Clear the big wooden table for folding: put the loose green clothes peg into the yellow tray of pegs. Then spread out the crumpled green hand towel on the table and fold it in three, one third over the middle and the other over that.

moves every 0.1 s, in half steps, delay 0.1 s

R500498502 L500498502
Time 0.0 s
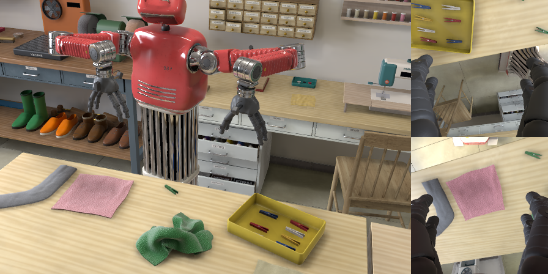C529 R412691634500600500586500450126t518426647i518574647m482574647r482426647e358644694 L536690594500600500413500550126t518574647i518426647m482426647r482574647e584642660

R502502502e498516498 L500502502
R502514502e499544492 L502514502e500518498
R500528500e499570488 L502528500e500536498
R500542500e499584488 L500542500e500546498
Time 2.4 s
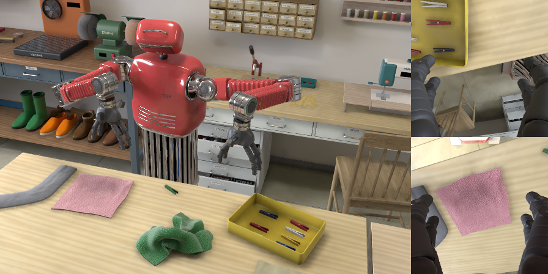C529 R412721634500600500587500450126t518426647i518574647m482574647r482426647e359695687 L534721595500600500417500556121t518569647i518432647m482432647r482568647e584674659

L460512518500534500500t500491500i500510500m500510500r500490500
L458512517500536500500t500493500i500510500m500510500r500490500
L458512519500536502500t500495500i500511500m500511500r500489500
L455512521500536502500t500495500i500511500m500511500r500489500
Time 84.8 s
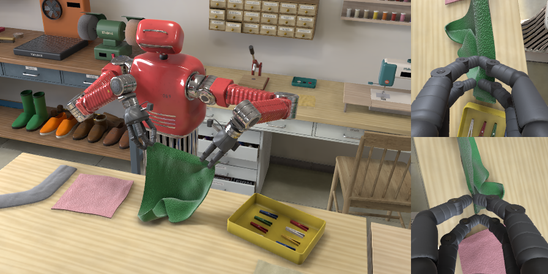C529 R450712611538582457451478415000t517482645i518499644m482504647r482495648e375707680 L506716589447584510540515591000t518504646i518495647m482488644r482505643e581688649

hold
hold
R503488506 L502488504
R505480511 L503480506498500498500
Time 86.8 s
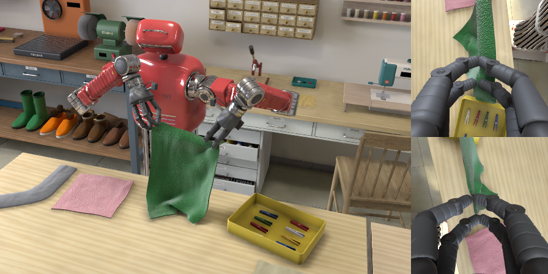C529 R455695619539582457451479415000t517482645i518499644m482504647r482495648e377698678 L509699596450586509540514591000t518504646i518495647m482488644r482505643e581685650

R505478513 L505476509498502500500
R507476513 L505476509
R507476513498500500500e496480502 L505478511500500498500
R505478511e492474503 L505478511
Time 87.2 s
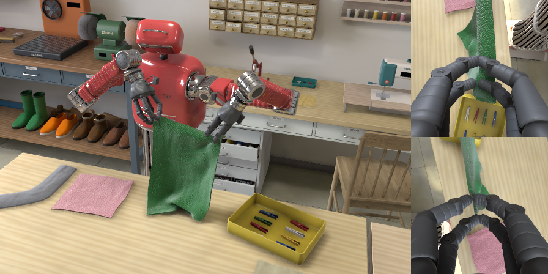C529 R456691622538582457451479415000t517482645i518499644m482504647r482495648e378695678 L510694598450586509541514590000t518504646i518495647m482488644r482505643e581684651

R505478511e489472505 L505478511
R505478513e491474505 L505478511
R505476513 L505478511
R507476513 L505478511498500498500
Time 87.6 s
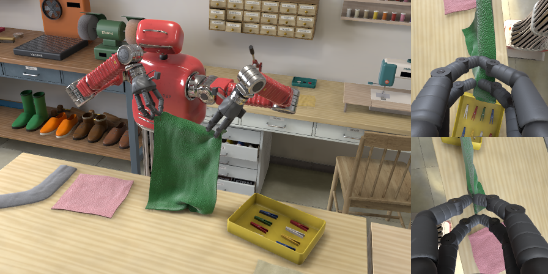C529 R457687624538581456451478416000t517482645i518499644m482504647r482495648e377689679 L511690600451587509540514591000t518504646i518495647m482488644r482505643e581682651

R507478513 L505478511e496500496
R505478513 L505476511e496500496
R505478511e498482502 L505478509e498492500
R505476513e498474504 L505476511500500498500
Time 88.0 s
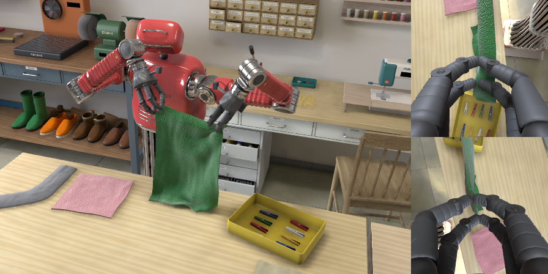C529 R458682626538581456451478416000t517482645i518499644m482504647r482495648e378686679 L512686602452587508540514591000t518504646i518495647m482488644r482505643e581682650

R505476513e493474505 L505478511
R505478513e493474507 L505478511
R507478513e493478507 L507478511
R507478513500500498500 L507478511
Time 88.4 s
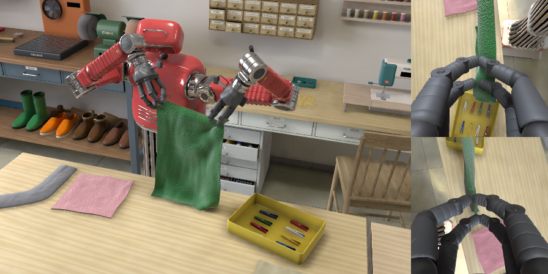C529 R459677629538581456451478416000t517482645i518499644m482504647r482495648e377679680 L513681604452588508540513591000t518504646i518495647m482488644r482505643e581679651

R505476511 L505478509500500498500
R507474513 L503476510
R506476515 L505478513
R505478513 L507478511
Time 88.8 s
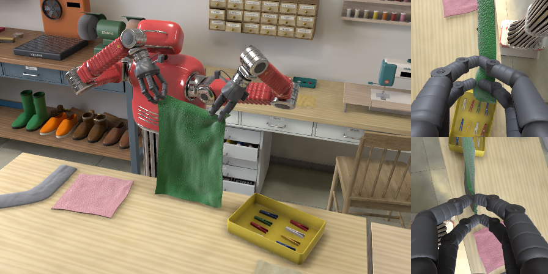C529 R460673630539581456451479416000t517482645i518499644m482504647r482495648e378676680 L514677605453588508540513591000t518504646i518495647m482488644r482505643e580677651

R505478511 L505478509
R505478511 L503478508498502498500
R505478513 L505478511
R505478513e497476508 L505478511
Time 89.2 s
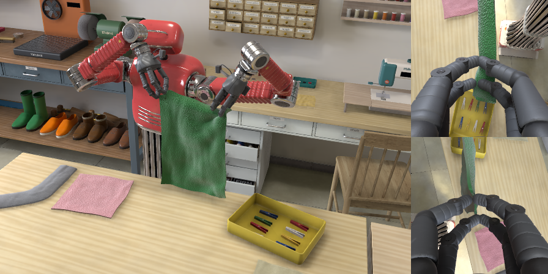C529 R461669633539581456451478416000t517482645i518499644m482504647r482495648e379673681 L515673607453588508541513590000t518504646i518495647m482488644r482505643e580675652

L503486506
hold
R500498502
hold
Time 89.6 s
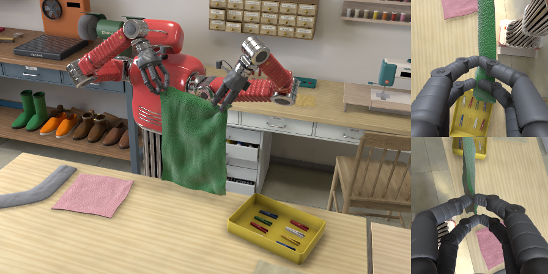C529 R462667634539581456451478416000t517482645i518499644m482504647r482495648e379670682 L515671609454588508541513590000t518504646i518495647m482488644r482505643e580673652

hold
hold
hold
R502496502
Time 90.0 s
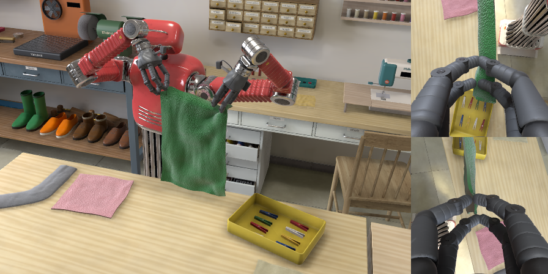C529 R462667634539581456451479416000t517482645i518499644m482504647r482495648e379670682 L515671609454588508541513590000t518504646i518495647m482488644r482505643e580673652

hold
hold
hold
hold
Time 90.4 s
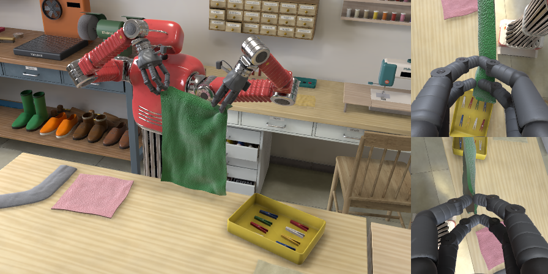C529 R462667634539581456451479416000t517482645i518499644m482504647r482495648e379670682 L515671609454588508541513590000t518504646i518495647m482488644r482505643e580673652

hold
hold
hold
hold
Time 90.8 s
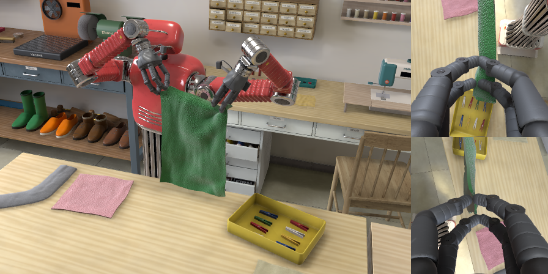C529 R462667634539581456451479416000t517482645i518499644m482504647r482495648e379670682 L515671608454588508541513590000t518504646i518495647m482488644r482505643e580673652

hold
hold
hold
hold
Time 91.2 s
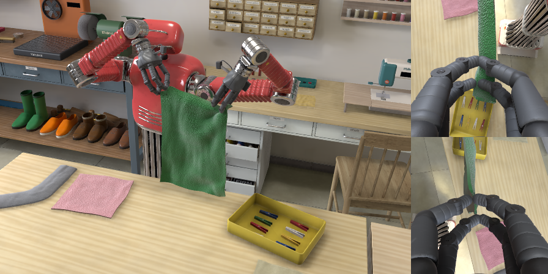C529 R462667634539581456451479416000t517482645i518499644m482504647r482495648e379670682 L515671608454588508541513590000t518504646i518495647m482488644r482505643e580673652

R500498502 L502500502
R500506502 L502508502
R502514504 L502516502
R502516504498498500500 L502520502
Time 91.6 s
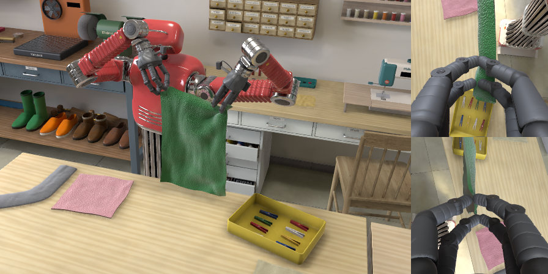C529 R462668634539581456451478416000t517482645i518499644m482504647r482495648e379671681 L515672609454588508541513590000t518504646i518495647m482488644r482505643e580675652

R502516504 L502520504500498500500
R502516504 L502518504
R502518504 L504520504
R500518502 L502520502
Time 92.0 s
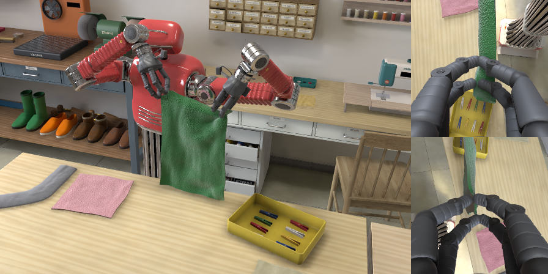C529 R462672635539581456451478415000t517482645i518499644m482504647r482495648e377673681 L515676609454588508540513591000t518504646i518495647m482488644r482505643e581679652

R498518502 L502520500
R498518500 L500520498
R498518498 L498520498
R497516494498500502500 L499518494
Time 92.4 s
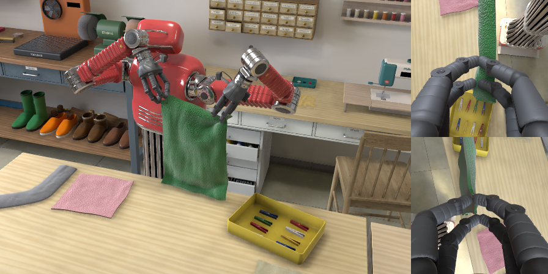C529 R462676635540581456451478415000t517482645i518499644m482504647r482495648e376677681 L516682609454588508540513591000t518504646i518495647m482488644r482505643e582683652

R495516491 L497518492
R493516491 L495516491498500500500
R493516489498502500500 L495514491
R493514487 L495514489498500500500
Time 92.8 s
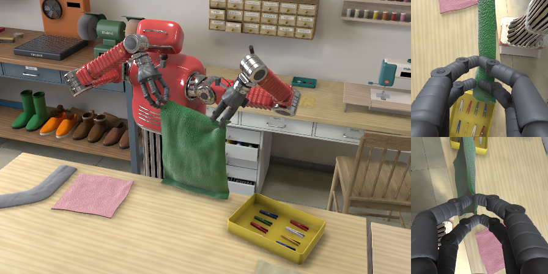C529 R461680633539581455452477416000t517482645i518499644m482504647r482495648e375680681 L515686607454588507540513590000t518504646i518495647m482488644r482505643e582685652

R493512487498500502500 L495512487
R493514487498500502500 L495512487498498500500
R493514489 L495512487
R493514489498500500500 L495514489498500500500
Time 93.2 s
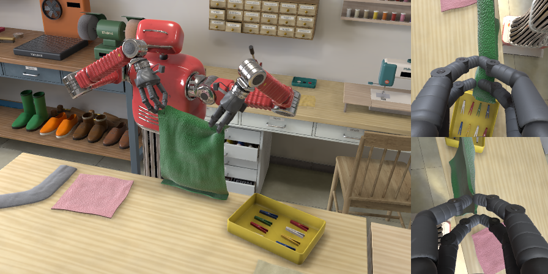C529 R460684629538580454451475416000t517482645i518499644m482504647r482495648e374682681 L513689604454588506540514591000t518504646i518495647m482488644r482505643e582686652

R493512487498500502500 L495512489496500500500
R493512487498502502500 L495512487
R493514487 L495512487
R493514487498500500500 L495512489498500500500
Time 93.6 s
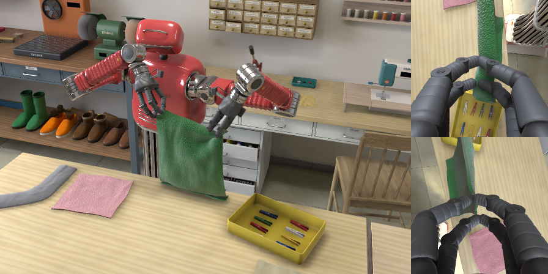C529 R458688626537580453451474417000t517482645i518499644m482504647r482495648e373684681 L512693601454589505540516590000t518504646i518495647m482488644r482505643e582686651

R491512487498500500500 L493512489
R493512489498500502500 L495512487498500500500
R493514487498500502500 L495512487
R493514487 L495512487498498500500
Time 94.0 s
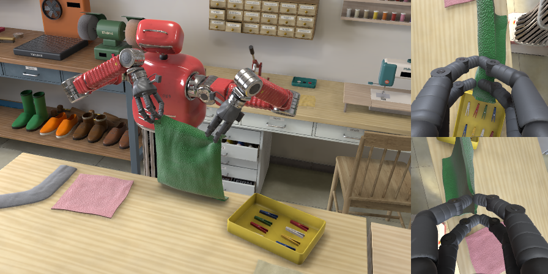C529 R456692623536580451451472417000t517482645i518499644m482504647r482495648e371688681 L510696598454589504540517590000t518504646i518495647m482488644r482505643e582685651

R493514487498502500500 L495512489
R493512489 L495512489498500500500
R493512489496500502500 L495512489496500500500
R493514487 L493512487
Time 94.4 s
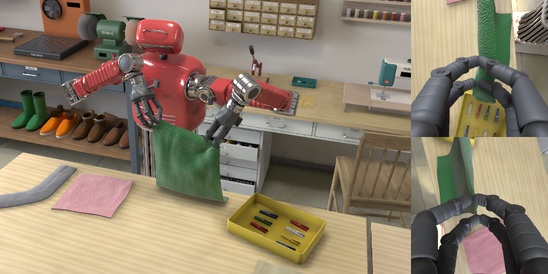C529 R455695620536579450450471418000t517482645i518499644m482504647r482495648e371689681 L509699596454589503539517590000t518504646i518495647m482488644r482505643e581685651

R493514487 L493512487
R493512487498502500500 L495512487498500502500
R493512487 L495512489
R493514487498500502500 L495512489498500500500
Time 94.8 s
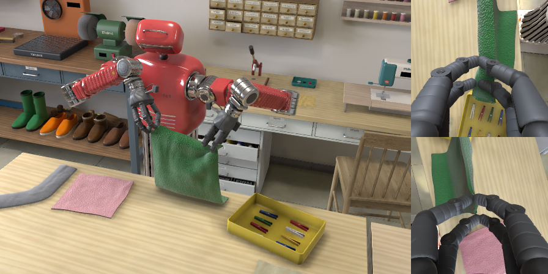C529 R453699616535578449450469419000t517482645i518499644m482504647r482495648e370692681 L507703592454589501539519590000t518504646i518495647m482488644r482505643e581685650

R493514487498500502500 L495512489
R493514487 L493512487498500500500
R493512489 L495512489
R496506496 L499506494498498500500
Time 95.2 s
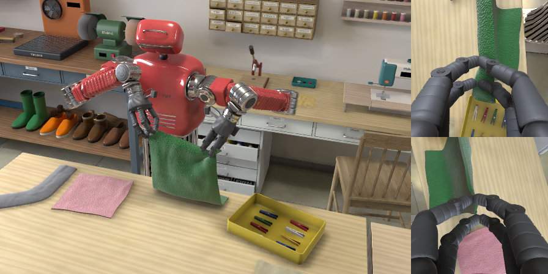C529 R452702614534578448450468419000t517482645i518499644m482504647r482495648e369694681 L506706590454589501539520590000t518504646i518495647m482488644r482505643e580684649

R500500500498500502500 L500500500
hold
R502496502500500500500
R500496502
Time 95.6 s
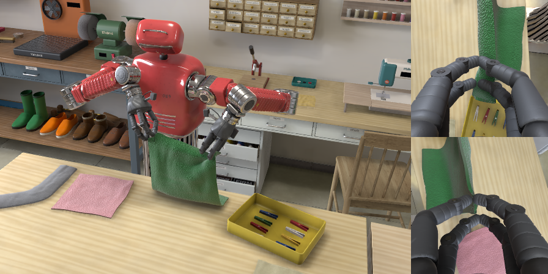C529 R451703613534578447450467420000t517482645i518499644m482504647r482495648e369695681 L506707589454589499538520590000t518504646i518495647m482488644r482505643e580684649

hold
R500498500 L500500500
R497506494498500500500 L499506494
R493512489 L495510489498500500500
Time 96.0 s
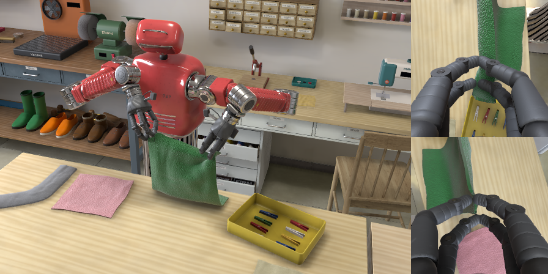C529 R451703612534578447450467420000t517482645i518499644m482504647r482495648e369695681 L506707589454589499538520590000t518504646i518495647m482488644r482505643e580684649

R491514487498502502500 L493512487
R493514487e494502503 L493512489498500500500
R495514487 L495512489
R493512487498500500500 L495512487498500500500
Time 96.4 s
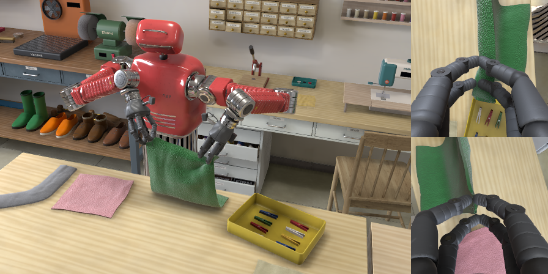C529 R450707609533578446450466420000t517482645i518499644m482504647r482495648e369696681 L504710586454589499538521590000t518504646i518495647m482488644r482505643e580683649

R493514487 L495512487e497506494
R493514487498500502500 L495512489498500500500e497508494
R493512487 L495514489e498502498
R493514487498502502500 L495512487496500502500e496492498
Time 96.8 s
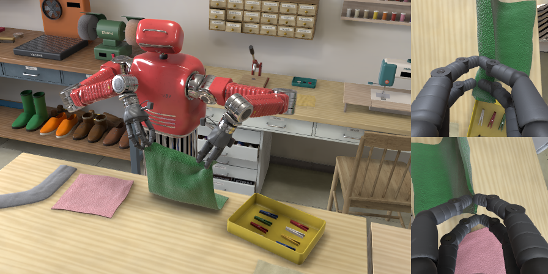C529 R448711606532577445450465421000t517482645i518499644m482504647r482495648e368698682 L503714583454589498538522590000t518504646i518495647m482488644r482505643e578682647

R493514487 L493512487e496492498
R493514489496500500500 L493510487498498500500e495498493
R493512489 L495512489498498500500e495498493
R493512487498500502500 L495512489
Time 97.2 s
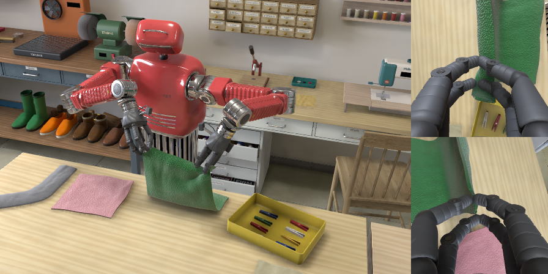C529 R447714603532576444450463422000t517482645i518499644m482504647r482495648e368700682 L501717580454589496538523590000t518504646i518495647m482488644r482505643e577681646

R493512487498502502500 L495510489498500500500
R493512487 L495512487498500500500
R493514487 L495512487
R493514487498500502500 L495512489498500500500
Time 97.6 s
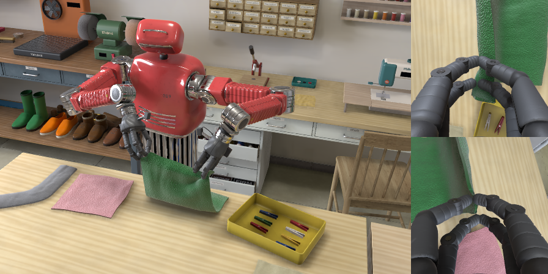C529 R445717600531576443450462423000t517482645i518499644m482504647r482495648e368702682 L500720577454589495538525589000t518504646i518495647m482488644r482505643e576680645

R493512487 L495512489
R493512487498502502500 L493512489496500500500
R493512487496502502500 L493512489
R493514487 L495512487496498500500
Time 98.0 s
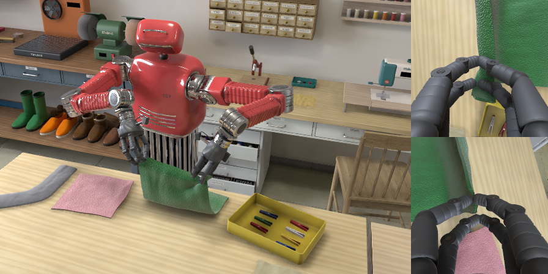C529 R443721596529575441449460423000t517482645i518499644m482504647r482495648e368704682 L498724574454589493538526589000t518504646i518495647m482488644r482505643e574678643

R493514487496500502500 L495510487496498500500
R493514487 L495512489
R493512487496502502500 L495512489496500500500
R493512487496502502500 L493510489
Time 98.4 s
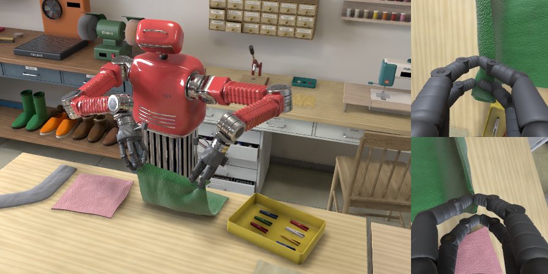C529 R442724594529574440450458424000t517482645i518499644m482504647r482495648e368706682 L497726572454589492537527589000t518504646i518495647m482488644r482505643e573678642

R493512489 L495510489496500500500
R493512487496500502500 L495512487496498500500
R494512485496502502500 L495512487496498498500
R493514487496502502500 L495510489
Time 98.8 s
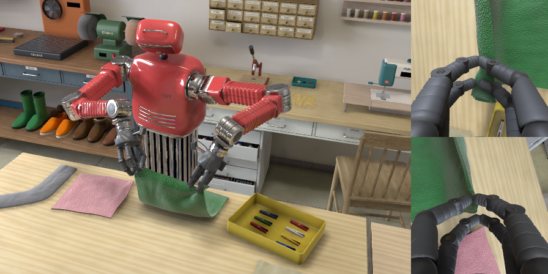C529 R440727590527573437450455426000t517482645i518499644m482504647r482495648e368708683 L496730569455588489537530588000t518504646i518495647m482488644r482505643e572677641

R493514487 L493510489496500500500
R493512487496500502500 L493510489
R493512487496502502500 L495512489496498500500
R493512487496502502500 L495510489496498500500
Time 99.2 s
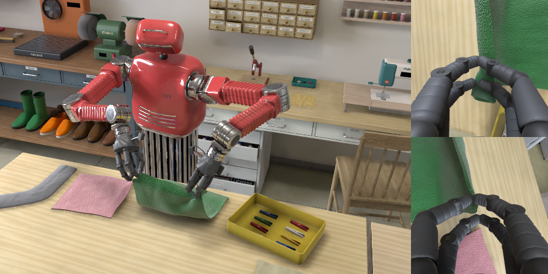C529 R439731587526572435450453428000t517482645i518499644m482504647r482495648e369710683 L494733566455589487537531588000t518504646i518495647m482488644r482505643e570676639

R493512487 L495510489496500498500
R493512487496500502500 L495510487496500498500
R493512487496502502500 L495512487496500500500
R495510489 L495510489496500500500
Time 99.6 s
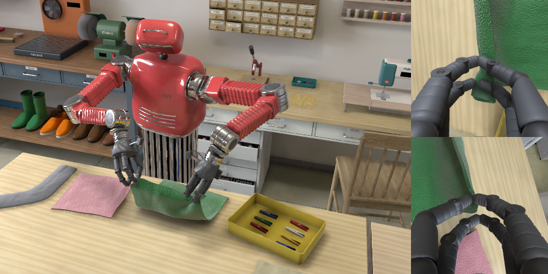C529 R437734584525570433449451429000t517482645i518499644m482504647r482495648e370712683 L493736563457589485536533587000t518504646i518495647m482488644r482505643e568675638

R498504496498500500500
hold
hold
hold
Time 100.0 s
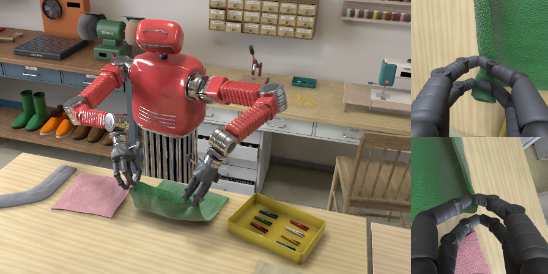C529 R436736582524569432449450430000t517482645i518499644m482504647r482495648e370713683 L492737562457589483536534587000t518504646i518495647m482488644r482505643e567675637

hold
R496504496498500502500 L498502496498498500500
R493510489 L495508491
R493514487498502502500 L495512489496500500500
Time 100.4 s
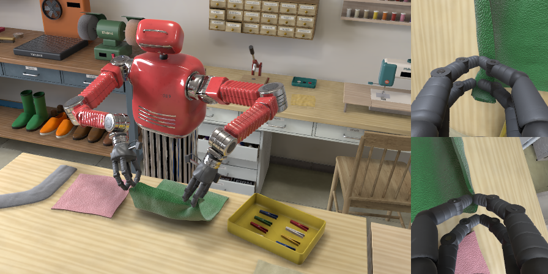C529 R436737581524569432450449431000t517482645i518499644m482504647r482495648e370713683 L492738561457588482536535587000t518504646i518495647m482488644r482505643e566675637

R493512487496502502500e500500500 L495512487496500500500
R493512487496502502500 L495512487496500500500
R491512487496502502500 L493510489496498500500
R493514487496500502500 L493510489496498498500
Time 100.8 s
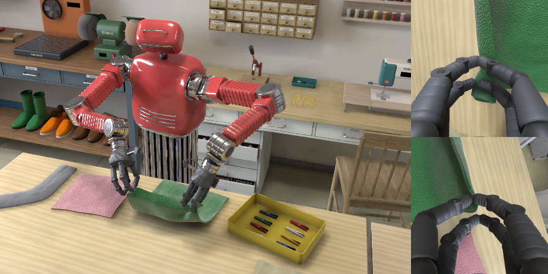C529 R434740578522568430449447432000t517482645i518499644m482504647r482495648e371713683 L490741558457588480536537586000t518504646i518495647m482488644r482505643e564675635

R493512487496500502500 L495510489
R493512487 L495510489496500500500
R493512487496502502500 L495512489496500500500
R493512487 L495510487496500500500
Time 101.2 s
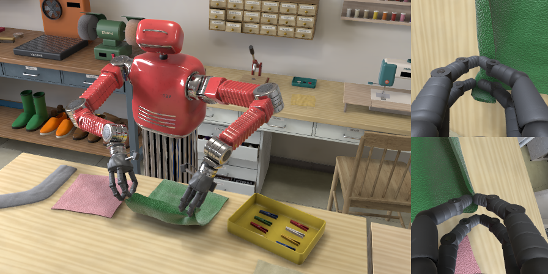C529 R432744574521566428449444434000t517483645i518499644m482504647r482495648e372716683 L489745555458588477535539585000t518504646i518495647m482488644r482505643e561674633

R493512487496502502500 L495510487496498500500
R493514487 L493510487496498500500
R493514487496500502500 L495512489496500498500
R493512487496500502500 L495512489496500498500
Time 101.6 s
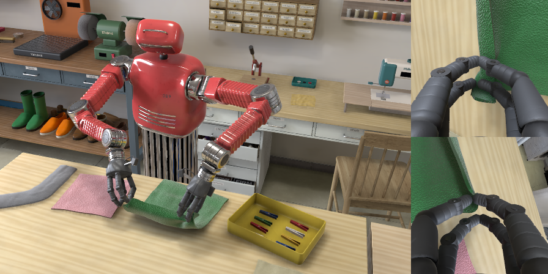C529 R431747571520565426449442436000t517483645i518499644m482504647r482495648e373717682 L487747552459588475535540585000t518504646i518495647m482488644r482505643e559674631

R493512487496502502500 L495510489496498500500
R493512487496502502500 L495510487496498500500
R493512487 L495510487496500500500
R492512485496502502500 L493510487496500500500
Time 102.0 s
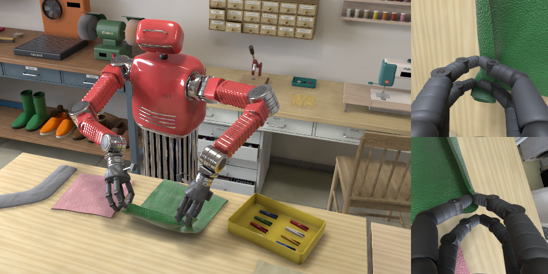C529 R430751568519563424450440438000t517483645i518499644m482504647r482495648e375719682 L486750549460587473535542584000t518504646i518495647m482488644r482505643e557675629

R492512485 L493510487496500500500
R493512487496500502500 L495510487496500500500
R493510487496500502500 L493510489496498498500
R492510485496502502500 L493508489496498498500
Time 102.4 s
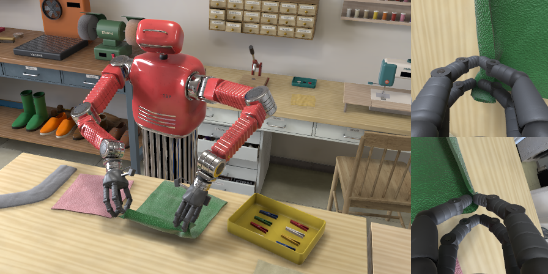C529 R428754564517561422450438440000t517483645i518499644m482504647r482495648e378720682 L484754546461587470534544583000t518504646i518495647m482488644r482505643e553675627

R492508485496502502500 L495508487
R494510485496502502500 L494510485496500500500
R492510485496502502500 L493510487494498499500
R492510485496500502500 L493508487494498497500
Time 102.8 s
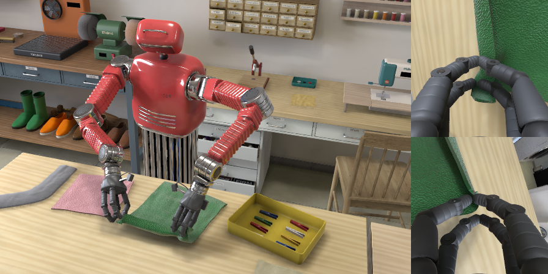C529 R426757561516559421450436442000t517483645i518499644m482504647r482495648e380721681 L483756543461587468534546582000t518504646i518495647m482488644r482505643e550676625

R492508485496500504500 L493508487
R492508485496502504500 L494508485496500498500
R494508483 L494510485
R492508485498502502500 L493508487496498498500
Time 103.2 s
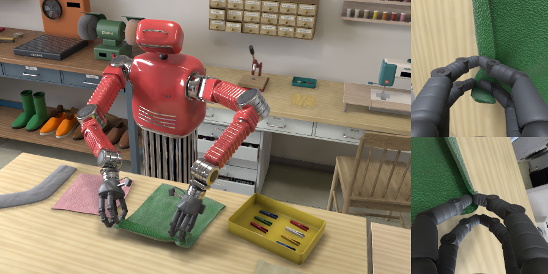C529 R424760557514557419451433444000t517483645i518499644m482504647r482495648e384722680 L481759539463586466535547581000t518504646i518495647m482488644r482505643e546677623

R492506483496502502500 L493506487494498497500
R492508483496502502500 L493506487
R492508483496502502500 L494508485496500500500
R492508483496502504500 L494508485496498498500e477498491
